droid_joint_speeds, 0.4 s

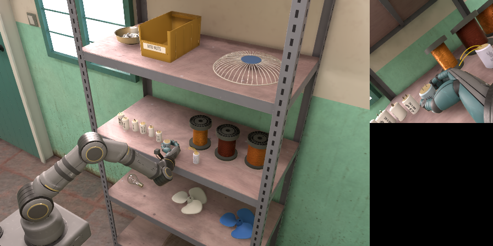R joints 29 48 -8 89 117 68 -52, 621 -152 41, 51 86 -8, 86 -51 -1, 25, tips 13 20 104, 18 57 105, 3 58 105. Torso joints 525. Camera -337 -843 937, 71 44 -55, 53 -85 0

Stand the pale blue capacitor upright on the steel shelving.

[0.00, 0.04, 0.01, -0.01, 0.01, 0.01, -0.02, 0.88, 0.000, 0.000, 0.000, 0.000, 0.000, 0.000, 0.000, 0.000, 0.000, 0.000]
